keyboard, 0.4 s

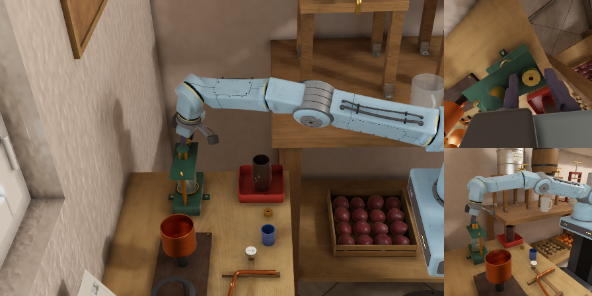R -174 1057 1348, -24 97 9, 41 2 91, 40. Camera 1224, -4 62 78, 100 6 0

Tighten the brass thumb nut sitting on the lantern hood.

> d13 f2 i4 q41 l4
